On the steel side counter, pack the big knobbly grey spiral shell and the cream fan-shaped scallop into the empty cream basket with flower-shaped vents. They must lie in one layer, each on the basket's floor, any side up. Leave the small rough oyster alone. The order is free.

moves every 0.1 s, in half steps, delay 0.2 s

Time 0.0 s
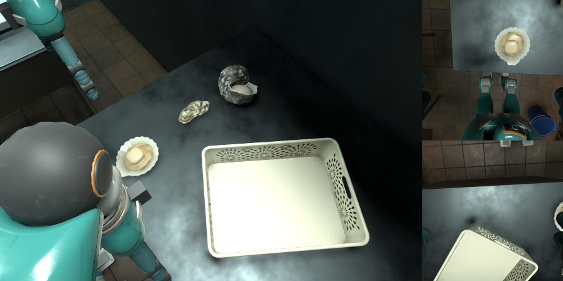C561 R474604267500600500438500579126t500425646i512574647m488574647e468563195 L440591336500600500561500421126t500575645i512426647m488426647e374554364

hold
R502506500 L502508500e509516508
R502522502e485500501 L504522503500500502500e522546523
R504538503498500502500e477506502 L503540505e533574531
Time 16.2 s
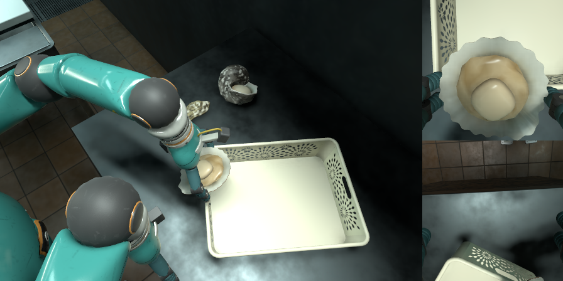C561 R474630267500600500438500579126t500425646i512574647m488574647e456578195 L500636305529596497499497400100t500560646i512444647m488443646e419604341

L576534468499506473500
L555560480
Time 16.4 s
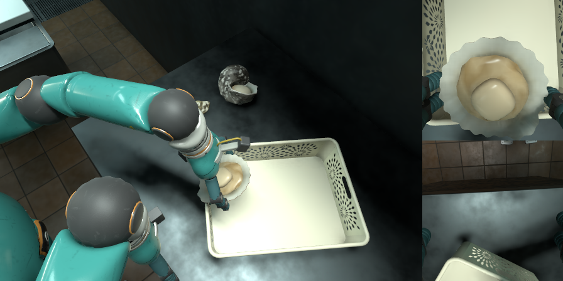C561 R474630267500600500438500579126t500425646i512574647m488574647e456578195 L510636300535593496496498400100t500560646i512444647m488443646e422606329

L529582489500502498500
L511578496501502506500
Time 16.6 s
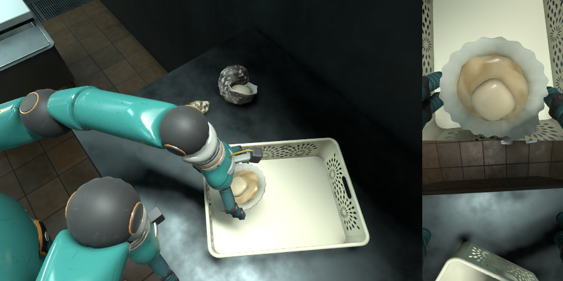C561 R474630267500600500438500579126t500425646i512574647m488574647e456578195 L517641297543590495494497400100t500560646i512444647m488443646e424609324

L502558498501500506500
L500538502
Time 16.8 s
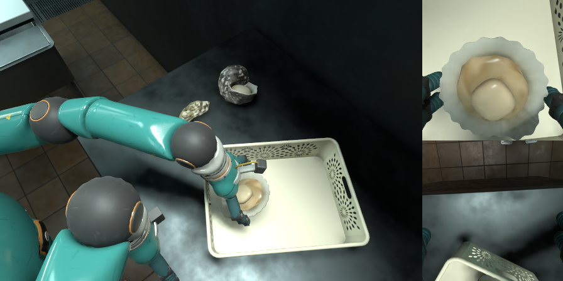C561 R474630267500600500438500579126t500425646i512574647m488574647e456578195 L519650296542591495494498400100t500560646i512444647m488443646e426614323

L500528500499500504500t500490502i500508501m500510501
L500516500t500496501i500503501m500504501
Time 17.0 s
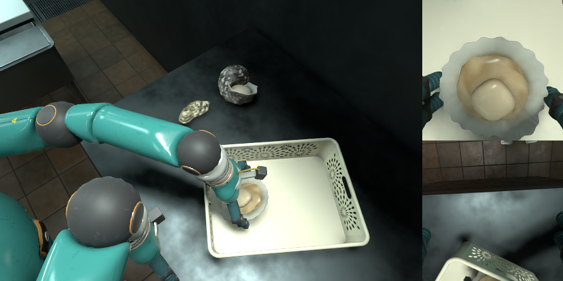C561 R474630267500600500438500579126t500425646i512574647m488574647e456578195 L520656296540592496494498400100t500560646i512444647m488443646e427617323

L500506498t500501500i500499500m500499500
Lt500501500i500498500m500498500
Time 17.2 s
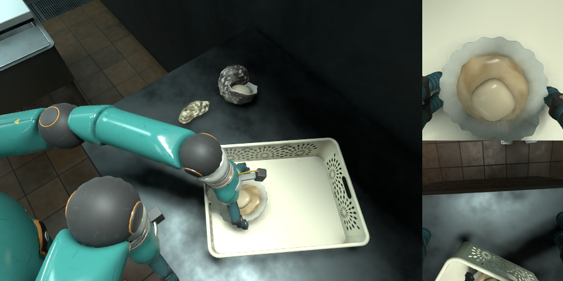C561 R474630267500600500438500579126t500425646i512574647m488574647e456578195 L520659296539592495494497400100t500561646i512444647m488444646e427619323

Lt500502500i500497500m500497500
L500498500t500503500i500496500m500496500
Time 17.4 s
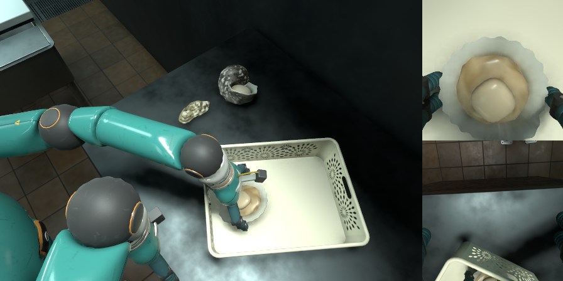C561 R474630267500600500438500579126t500425646i512574647m488574647e456578195 L520659296539592495494497400103t500562646i512442647m488442646e427619323

Lt500506500i500491500m500489500
L500498500t500507500i500491500m500491500
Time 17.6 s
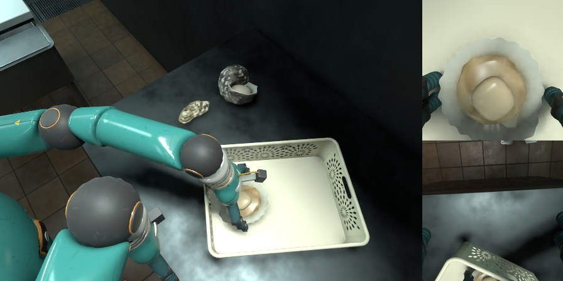C561 R474630267500600500438500579126t500425646i512574647m488574647e456578195 L520659296539592495494498400106t500564646i512440647m488441646e427619322

Lt500504500i500495500m500495500
Lt500501500
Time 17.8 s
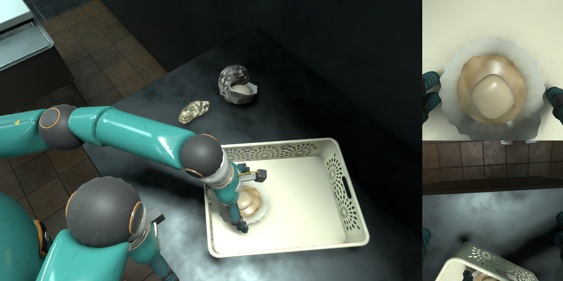C561 R474630267500600500438500579126t500425646i512574647m488574647e456578195 L520659296539592495494497400116t500567646i512435647m488434646e427619322

Lt500499500
hold
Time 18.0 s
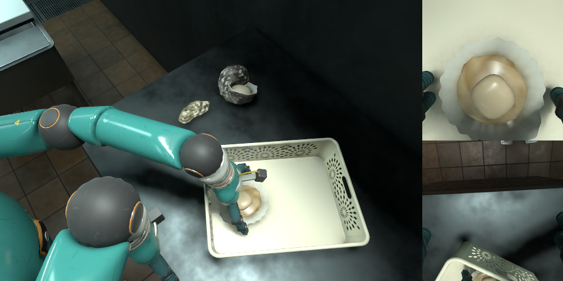C561 R474630267500600500438500579126t500425646i512574647m488574647e456578195 L520659296539592495494497400122t500570646i512431647m488431646e427619322

hold
Li500500499
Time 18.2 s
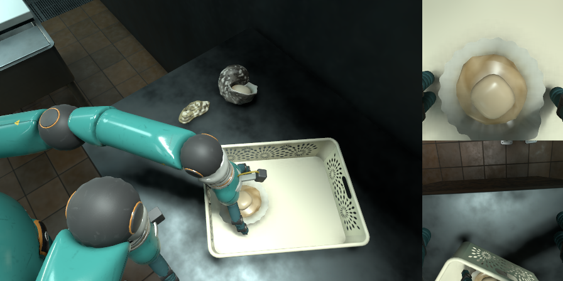C561 R474630267500600500438500579126t500425646i512574647m488574647e456578195 L520659296539592495494497400121t500570646i512432647m488432646e427619322

hold
L500498500
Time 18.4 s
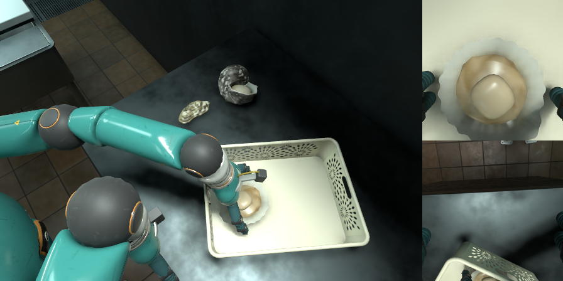C561 R474630267500600500438500579126t500425646i512574647m488574647e456578195 L520659296539592495494497400120t500569646i512432647m488432646e427619322

L496484501
L492462500500500498500
L485436501501500496500
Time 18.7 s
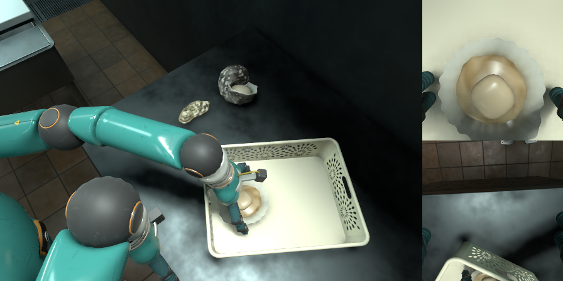C561 R474630267500600500438500579126t500425646i512574647m488574647e456578195 L519658296539592495494497400120t500569646i512432646m488432646e427619322

L479414504499500496500
L476408520499502496500
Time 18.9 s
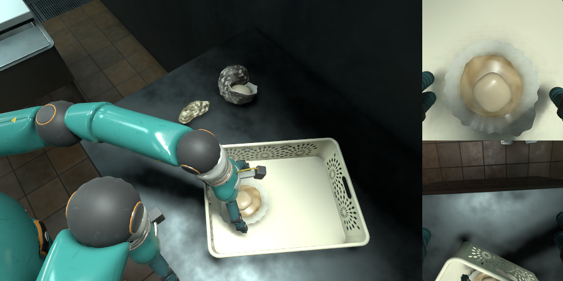C561 R474630267500600500438500579126t500425646i512574647m488574647e456578195 L518653296540592496494498400121t500569646i512432646m488432646e427617323

L476414540501506496500i500499500
L478440569499512494500
